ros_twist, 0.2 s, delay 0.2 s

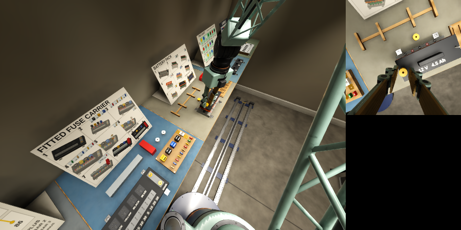R 589 358 965, 0 0 -100, 85 -53 0, 34. Base. Camera 41 252 1513, 50 34 -80, 57 -82 0

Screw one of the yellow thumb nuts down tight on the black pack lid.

twist: {linear: {x: -0.001, y: 0.001, z: 0.000}, angular: {x: 0.00, y: 0.00, z: 1.51}}
gripper: {position: 0.034}
cmd_vel: {linear: {x: 0.000, y: 0.000}, angular: {z: 0.00}}
